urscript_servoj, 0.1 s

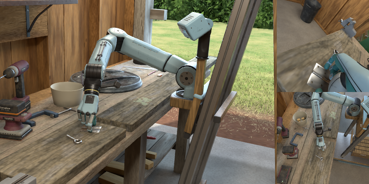R joints 1 70 82 115 -76 38 1, 484 429 39, 0 0 -100, -34 94 0, 35, tips 15 13 111, 15 81 111, 7 45 63, -10 43 56, -22 42 51. Torso joints 598. Camera -190 1524 595, 38 -88 -29, -91 -41 5
servoj([0.0203, 1.2273, 1.4327, 2.0124, -1.3214, 0.6620, 0.0212])
rq_move(161)
set_thumb([0.015, 0.013, 0.111])
set_index([0.015, 0.081, 0.111])
set_middle([0.007, 0.045, 0.063])
set_ring([-0.010, 0.043, 0.056])
set_little([-0.022, 0.042, 0.051])
set_torso([0.598])

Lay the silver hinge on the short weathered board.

servoj([0.0209, 1.2275, 1.4322, 2.0131, -1.3231, 0.6601, 0.0220])
rq_move(157)
set_thumb([0.015, 0.011, 0.113])
set_index([0.015, 0.082, 0.113])
set_middle([0.007, 0.045, 0.064])
set_ring([-0.010, 0.043, 0.057])
set_little([-0.022, 0.041, 0.051])
